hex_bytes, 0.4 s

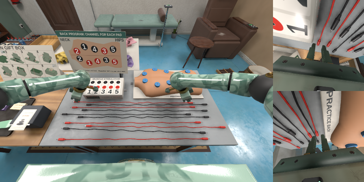R 332 544 354, 58 82 0, -1 1 100, 18. L -382 545 355, -51 86 -1, 0 -1 -100, 21. Base. Head 0 53. Camera 592, 0 80 61, 100 0 0

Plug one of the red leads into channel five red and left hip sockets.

7B67CB97181A7FF825D637EA80E95780C80181FCE2800800800800800
